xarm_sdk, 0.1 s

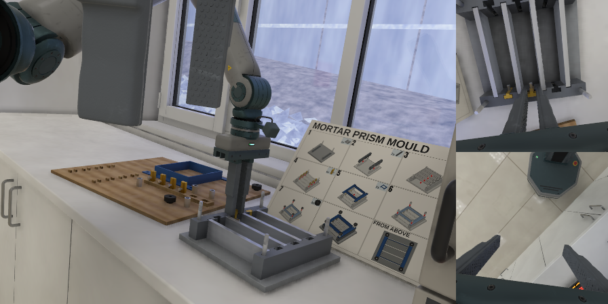R 496 -164 347, 0 0 -100, 0 100 0, 128. L 440 478 67, 0 0 -100, -57 -82 0, 17. Base. Camera 575 -384 361, -19 96 -19, 97 21 13
right.set_servo_cartesian([495.7, -163.7, 347.0, -179.9, -0.1, 180.0])
right.set_gripper_position(850)
left.set_servo_cartesian([440.2, 478.4, 66.9, -179.9, -0.2, -34.8])
left.set_gripper_position(113)
base.move(0.0, 0.0, 0.0)

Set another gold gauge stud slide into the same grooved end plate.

right.set_servo_cartesian([495.7, -163.7, 347.0, -180.0, -0.1, 180.0])
left.set_servo_cartesian([440.6, 478.5, 67.0, -179.9, -0.1, -34.8])
left.set_gripper_position(213)
